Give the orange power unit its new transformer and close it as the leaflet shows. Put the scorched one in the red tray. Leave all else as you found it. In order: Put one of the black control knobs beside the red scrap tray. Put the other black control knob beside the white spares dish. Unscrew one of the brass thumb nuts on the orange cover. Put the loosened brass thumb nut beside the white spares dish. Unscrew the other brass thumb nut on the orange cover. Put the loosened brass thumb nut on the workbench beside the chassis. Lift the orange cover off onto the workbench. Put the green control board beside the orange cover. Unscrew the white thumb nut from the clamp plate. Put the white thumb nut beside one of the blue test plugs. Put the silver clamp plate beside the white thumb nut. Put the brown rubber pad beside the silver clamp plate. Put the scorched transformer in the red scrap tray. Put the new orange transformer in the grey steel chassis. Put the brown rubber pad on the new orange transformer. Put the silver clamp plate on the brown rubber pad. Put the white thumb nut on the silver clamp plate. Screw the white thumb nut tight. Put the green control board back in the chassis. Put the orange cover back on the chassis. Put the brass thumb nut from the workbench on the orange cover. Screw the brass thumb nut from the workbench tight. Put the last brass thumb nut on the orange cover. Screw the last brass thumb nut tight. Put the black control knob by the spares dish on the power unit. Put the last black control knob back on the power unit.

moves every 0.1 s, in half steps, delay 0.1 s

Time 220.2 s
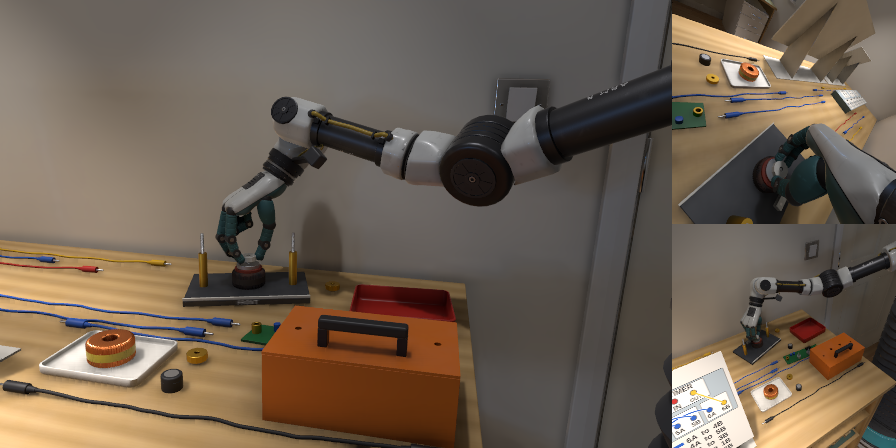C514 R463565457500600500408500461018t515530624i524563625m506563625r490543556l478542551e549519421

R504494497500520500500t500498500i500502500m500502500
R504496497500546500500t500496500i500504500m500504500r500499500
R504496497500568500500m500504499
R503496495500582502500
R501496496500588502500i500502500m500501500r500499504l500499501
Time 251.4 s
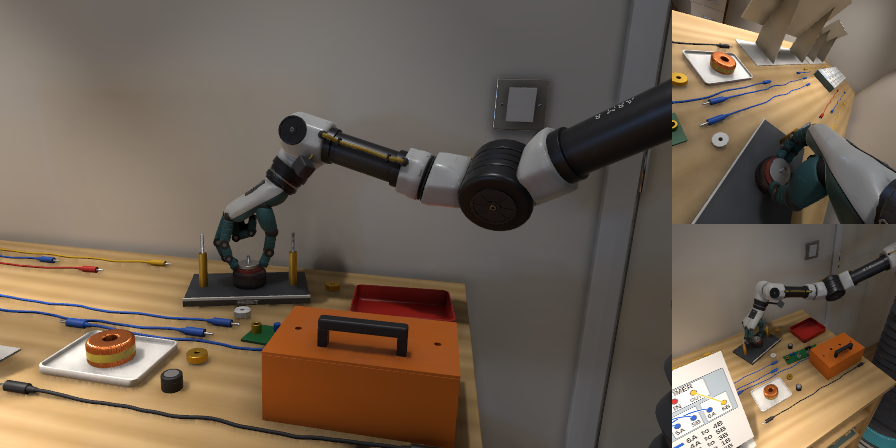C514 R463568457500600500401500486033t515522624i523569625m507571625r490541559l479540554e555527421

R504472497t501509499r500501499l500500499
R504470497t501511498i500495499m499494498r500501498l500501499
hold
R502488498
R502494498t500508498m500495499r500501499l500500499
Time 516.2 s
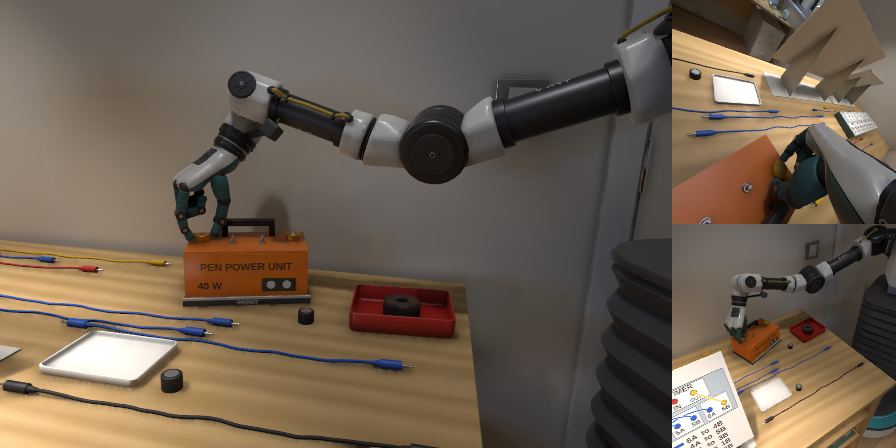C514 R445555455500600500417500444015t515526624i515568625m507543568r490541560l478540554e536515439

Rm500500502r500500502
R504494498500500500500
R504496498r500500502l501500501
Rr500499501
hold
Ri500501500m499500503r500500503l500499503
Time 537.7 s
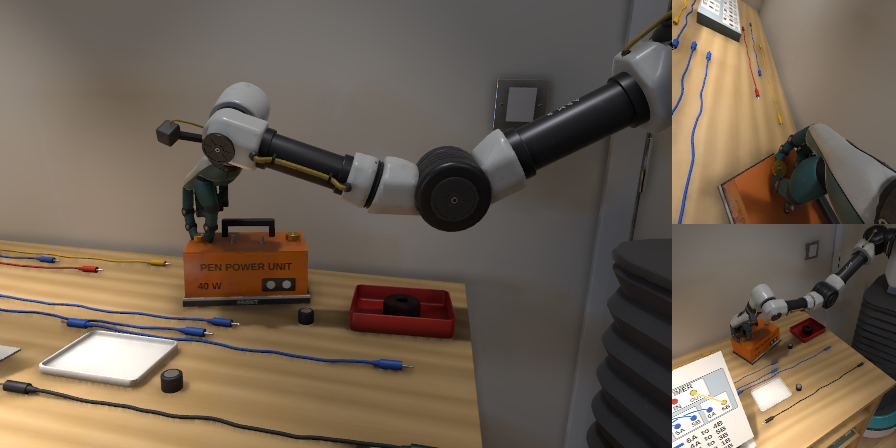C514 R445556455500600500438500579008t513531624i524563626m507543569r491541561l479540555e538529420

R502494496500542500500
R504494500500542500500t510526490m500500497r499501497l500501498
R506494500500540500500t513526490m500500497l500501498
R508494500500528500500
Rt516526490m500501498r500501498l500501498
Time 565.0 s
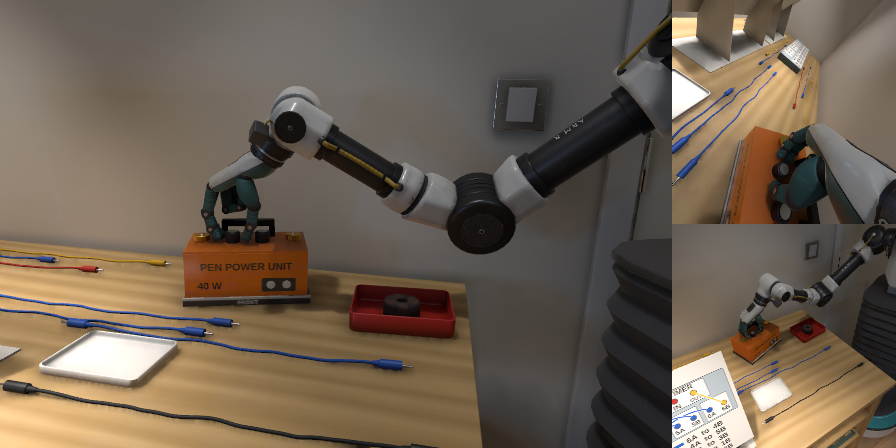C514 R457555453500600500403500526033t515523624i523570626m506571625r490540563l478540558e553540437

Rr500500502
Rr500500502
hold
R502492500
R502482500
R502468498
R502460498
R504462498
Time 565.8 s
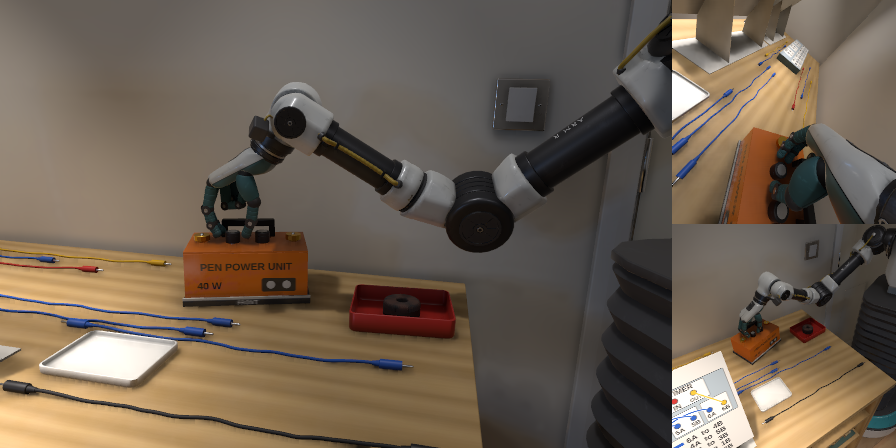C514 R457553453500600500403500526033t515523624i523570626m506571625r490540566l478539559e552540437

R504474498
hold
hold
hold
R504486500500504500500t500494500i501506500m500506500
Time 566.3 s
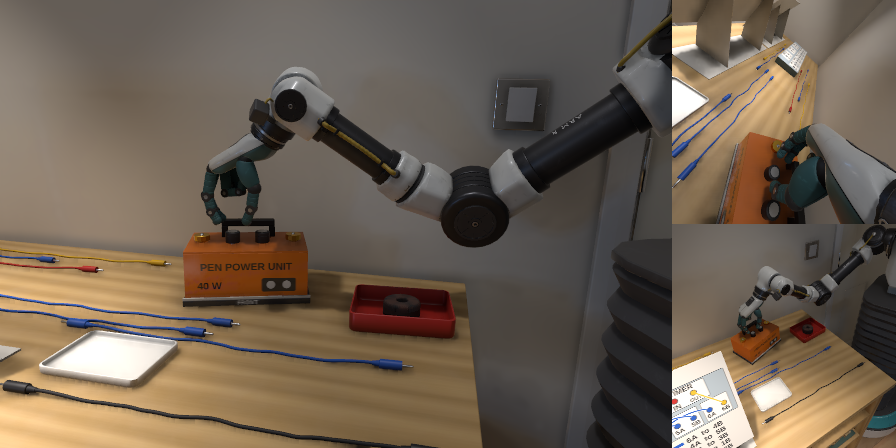C514 R458548453500600500403500526033t515523624i523570626m506571625r490540566l478539559e551538437

R508474504500508500500t500482501i501518500m500518500
R522452513500516500500t500471500i500529500m500528500
R541434523500526500500t501472498i500528498m500528499
R555418535500534500500
R563414540500536500500m500508500
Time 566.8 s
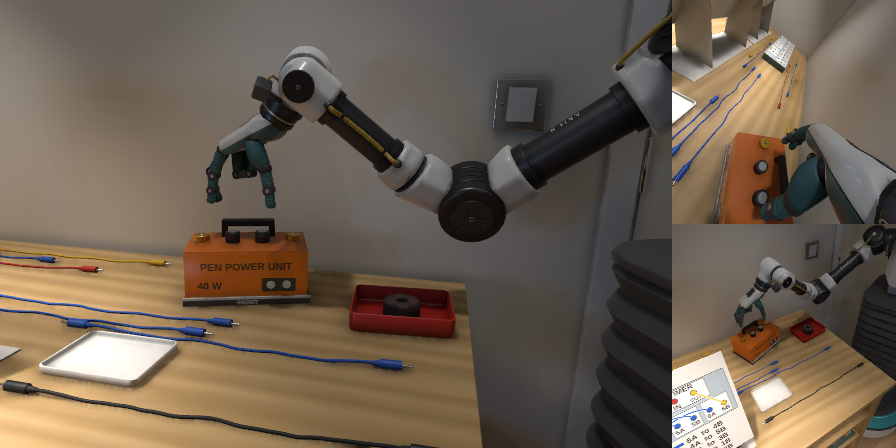C514 R462539456500600500408500538095t515492624i524603625m506602625r490540566l478539559e551536439

R563418540500534500500
R557428534500530498500
R543446525500522498500
R526464515500514498500
R514482506500508500500
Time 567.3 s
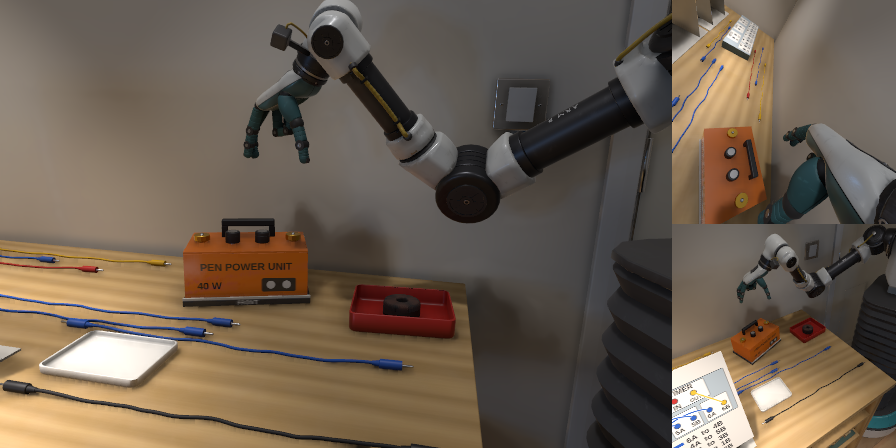C514 R475523465500600500420500560096t516488623i524606624m506607626r490540566l478539559e551531448

hold
hold
hold
hold
R502496498
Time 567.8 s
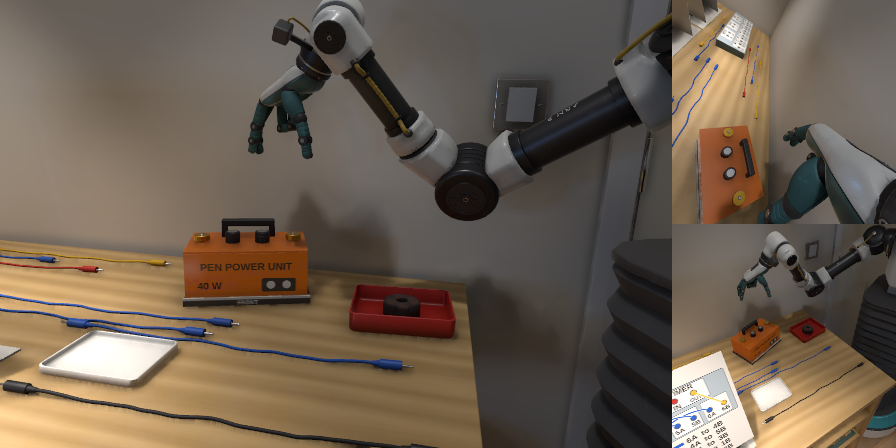C514 R476522466500600500421500561096t516488623i524606624m506607626r490540566l478539559e551530449

hold
hold
hold
hold
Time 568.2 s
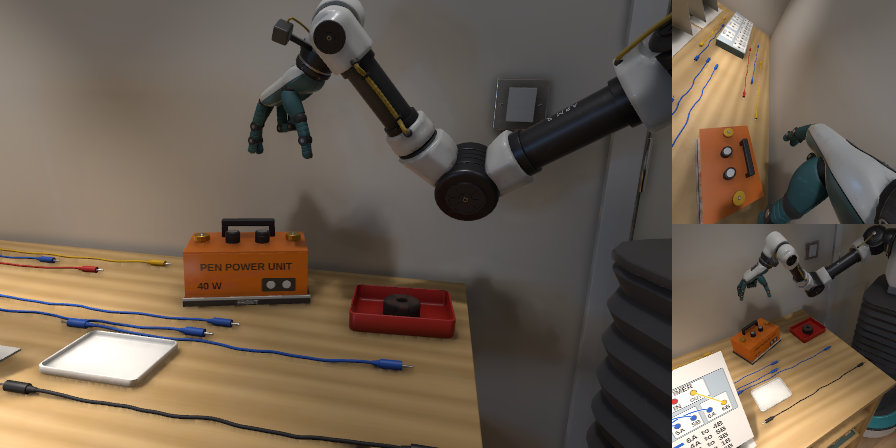C514 R476522466500600500421500561096t516488623i524606624m506607626r490540566l478539559e551530449

hold
hold
hold
hold
hold
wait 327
done
